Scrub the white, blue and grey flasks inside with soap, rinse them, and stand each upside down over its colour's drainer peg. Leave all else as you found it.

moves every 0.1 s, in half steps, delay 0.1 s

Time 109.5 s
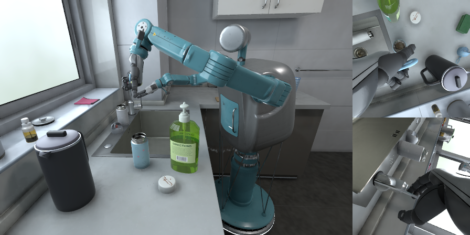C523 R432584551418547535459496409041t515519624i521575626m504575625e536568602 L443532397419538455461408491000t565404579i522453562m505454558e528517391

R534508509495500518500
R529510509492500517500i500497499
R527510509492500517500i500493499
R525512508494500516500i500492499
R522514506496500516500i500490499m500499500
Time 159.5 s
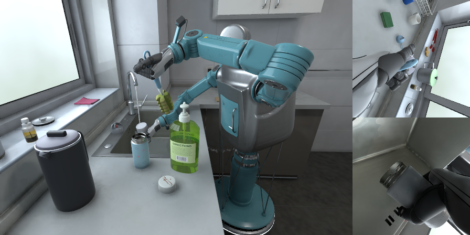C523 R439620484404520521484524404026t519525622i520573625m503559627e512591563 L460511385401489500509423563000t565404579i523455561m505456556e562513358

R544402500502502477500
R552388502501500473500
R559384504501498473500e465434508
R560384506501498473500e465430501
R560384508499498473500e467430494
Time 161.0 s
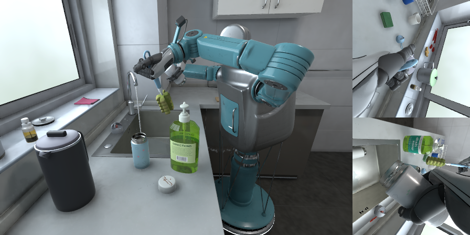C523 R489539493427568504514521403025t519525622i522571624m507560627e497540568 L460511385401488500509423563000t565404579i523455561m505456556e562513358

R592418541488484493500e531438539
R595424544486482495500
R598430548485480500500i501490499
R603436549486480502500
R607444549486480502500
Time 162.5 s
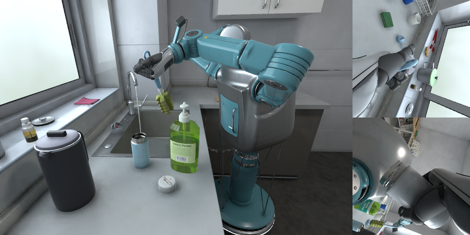C523 R571506528440546435571492430026t519525622i520573625m503560627e519514588 L460511385401489500509423563000t565404579i523455561m505456556e562513358

R607530564477456508500e509478493
R602538567477454508500e502468483
R596542571479452508500e508474490
R590548577482452509500
R584554581484452509500
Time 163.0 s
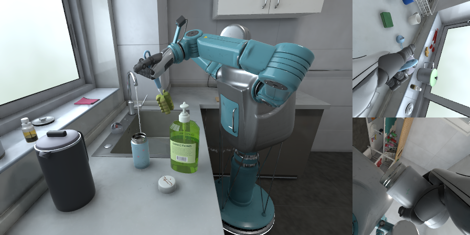C523 R602515545471522407594489468026t519525622i520573625m503560627e522510588 L461511385401488500509423563000t565404579i523455561m505456556e562513358

R579560582488452508500
R573562584492454508500
R569564585494456510500
R567564585496456509500
R563566586501458510500
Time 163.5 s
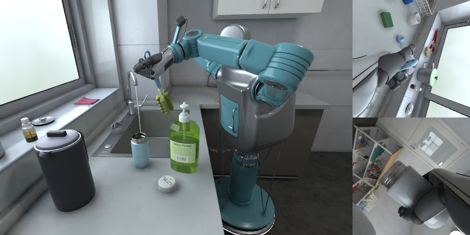C523 R624530566509510401600496508026t519525622i520573625m503560627e527512593 L460511385401488500509423563000t565404579i523455561m505456556e562513358

R561568587503460512500
R560568589503460512500
R557568588503462512500
R552566585505464511500
R548560578507468511500
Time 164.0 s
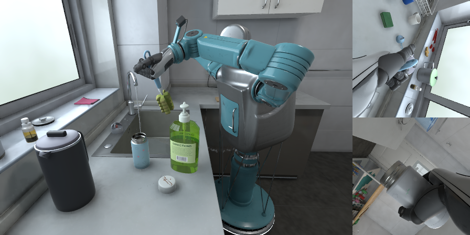C523 R641549589541513409591506542026t519525622i520573625m503560627e535516600 L460511385401488500509423563000t565404579i523455561m505456556e562513358

R540546564507474509500
R529532546504480507500
R515516525
R505504509502494501500
hold
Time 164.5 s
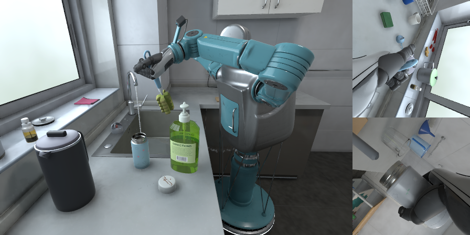C523 R650560603556519419581511558026t519525622i520573625m503560627e541521604 L461511385401488500509423563000t565404579i523455561m505456556e562513358

hold
R501498502
hold
hold
hold
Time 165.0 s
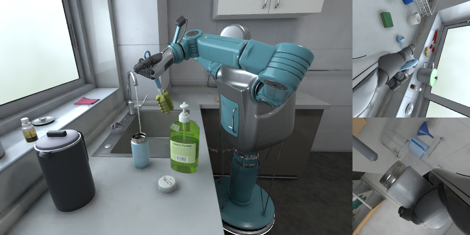C523 R650560603557519420580510559026t519525622i520573625m503560627e540521604 L460511385401488500509423563000t565404579i523455561m505456556e562513358

hold
hold
hold
hold
hold
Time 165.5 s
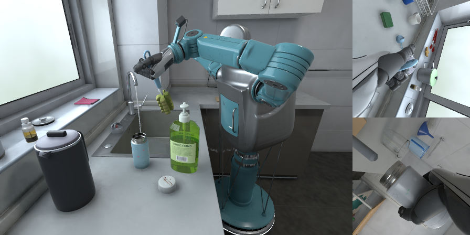C523 R650560603557519420580510559026t519525622i520573625m503560627e540521604 L460511385401488500509423563000t565404579i523455561m505456556e562513358

hold
hold
hold
hold
hold
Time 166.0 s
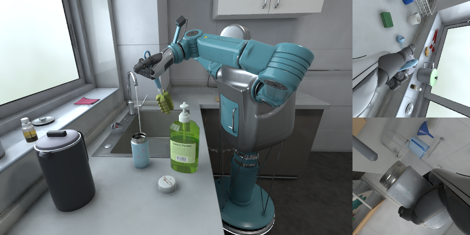C523 R650560603557519420580510559026t519525622i520573625m503560627e540521604 L460511385401488500509423563000t565404579i523455561m505456556e562513358

hold
hold
hold
hold
hold
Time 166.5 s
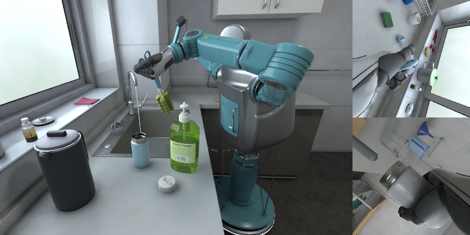C523 R650560603557519420580510559026t519525622i520573625m503560627e540521604 L460511385401488500509423563000t565404579i523455561m505456556e562513358

hold
R504516501497500505500
R507532502492500510500
R505542503
R501544502499502502500
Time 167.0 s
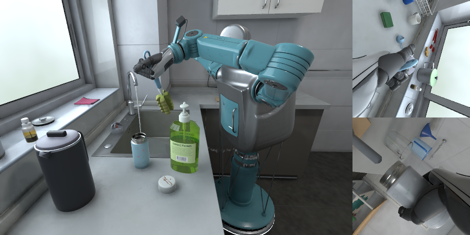C523 R651564603556519420579515559026t519525622i520573625m503560627e542522605 L460511385401488500509423563000t565404579i523455561m505456556e562513358

R500550500501504502500t499539486i500489498m502478491
R499556498501506502500
R499564498500506500500
R498566499500508500500i499492499
R498556501e509542510
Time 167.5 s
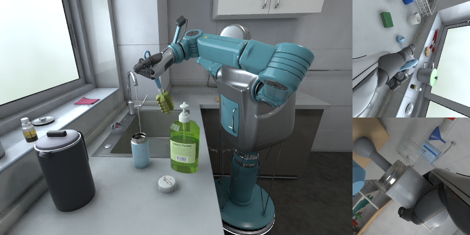C523 R651578603553519417581516556026t519524623i522570624m508560627e546529608 L461511385401488500509423563000t565404579i523455561m505456556e562513358

R499542498
R499532498502502499500
R500530500t501540485i499493499m497477491
R500530500
R498528501
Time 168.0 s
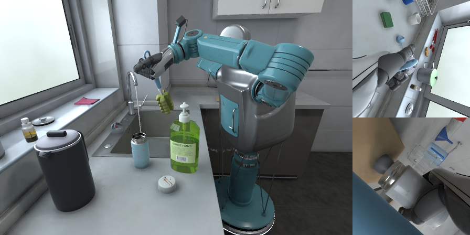C523 R651589603550519416583516553026t519524623i521571624m507560627e548537610 L461511385401488500509423563000t565404579i523455561m505456556e562513358

R499516498
R500506500
R500504500501502502500m502479492
hold
R500504500498500501500
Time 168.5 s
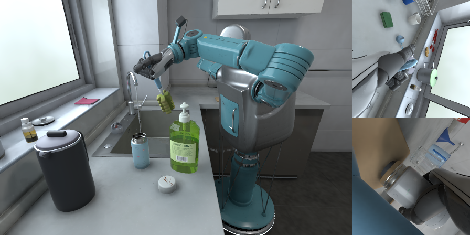C523 R651593603549520415584516553026t519525623i520571624m503560627e549539610 L460511385401488500509423563000t565404579i523455560m505456556e562513358

hold
Rt502540485m500477490
hold
hold
Rm502479492
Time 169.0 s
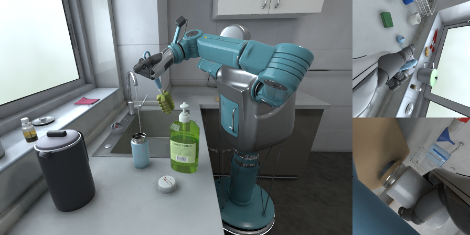C523 R651593603549520415584516552026t519525623i520571624m503559627e549539611 L460511385401488500509423563000t565404579i523455560m505456556e562513358

hold
Rt500521495i500496500m502490497
Rt499500500i500499500m503499500
Rt499499500i501500500m503501500
Rt499500500i500501500m501502500
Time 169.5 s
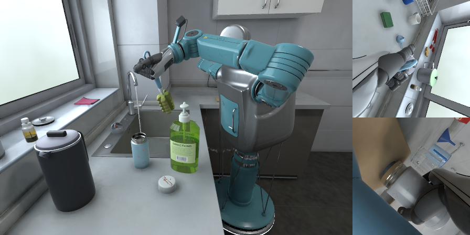C523 R651593603550520415583516553029t520523623i520573624m501560627e549539611 L460511385401488500509423563000t565404579i523455560m505456556e562513358

Rt499501500m501502499
Rt499500500i500502500m501503499
Rt498493501i501510501m500512499
Rt496484501i501518501m501520498
Rt495476500i501525500m502521499
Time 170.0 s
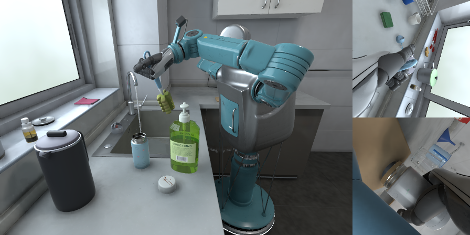C523 R651593603549520415584516552035t519520623i520576624m503563626e549539611 L460511385401488500509423563000t565404579i523455560m505456556e562513358

Rt497480500i500516500m501524499
Rt498485499m501516500
Rt500492499i500499500m500509500
Ri500497500
Ri500496500
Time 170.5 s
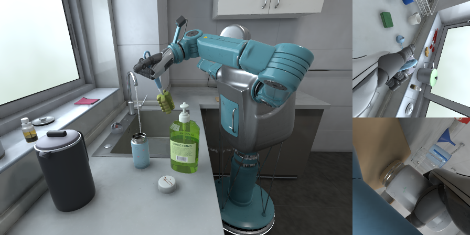C523 R650593603549519415583517553091t514491623i521600625m504595625e549539611 L460511385401488500509423563000t565404579i523455560m505456556e562513358

Rt500500501i500497500
Rt500502501
Rt500503501
Rt500504501
Rt500504501
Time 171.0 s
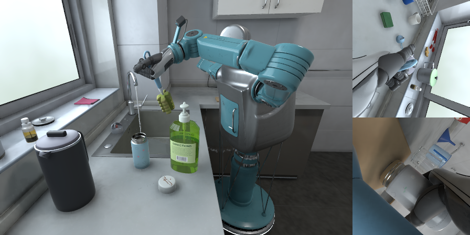C523 R650593603550519415583517553090t515491624i521595625m504596625e549539611 L460511385401488500509423563000t565404579i523455560m505456556e562513358

hold
Rt501503500
Rt501502500
hold
hold
